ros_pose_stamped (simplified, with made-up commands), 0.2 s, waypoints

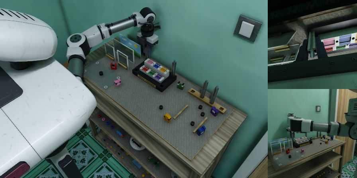R 821 166 108, 1 0 -100, 1 -100 0, 21. Base. Camera 65 -507 946, 45 48 -75, 70 -72 -4
pose: {position: {x: 0.8210, y: 0.1663, z: 0.1075}, orientation: {x: -1.000, y: -0.003, z: -0.003, w: 0.001}}
gripper: {position: 0.0205}
base: {forward: 0.0000, left: 0.0000, turn_left: 0.000}

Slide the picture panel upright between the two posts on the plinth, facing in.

pose: {position: {x: 0.8210, y: 0.1663, z: 0.1155}, orientation: {x: -1.000, y: -0.003, z: -0.003, w: 0.001}}
base: {forward: -0.0002, left: -0.0002, turn_left: 0.000}
